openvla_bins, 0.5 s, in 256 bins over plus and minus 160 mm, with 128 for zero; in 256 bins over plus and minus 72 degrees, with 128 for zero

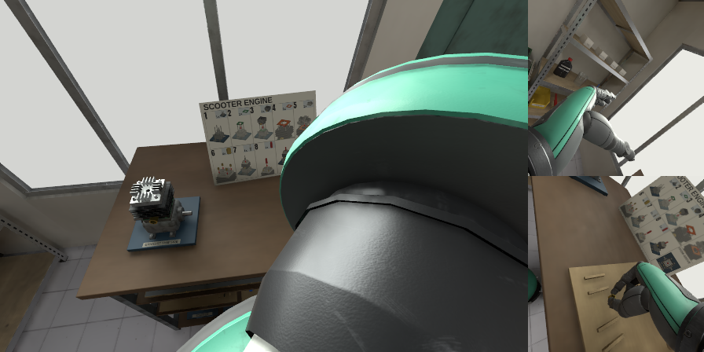R 247 145 684, 0 66 75, -79 -46 41, 0, tips 15 37 124, 16 57 125, 6 44 68, -10 40 60, -21 40 55. L -552 202 -16, -6 -67 74, 99 6 14, 96, tips 15 12 123, 21 -106 124, 4 -106 125, -13 -107 122, -28 -104 102. Base. Head -54 48. Camera 644, 0 -67 -74

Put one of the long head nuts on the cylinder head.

128 118 116 128 128 128 0 128 128 128 128 128 128 128 128 126 128 128 127 128 129 126 128 128 128 128 128 128 255 128 128 128 128 128 128 128 128 128 128 128 128 128 128 128 128 128 128 128 128
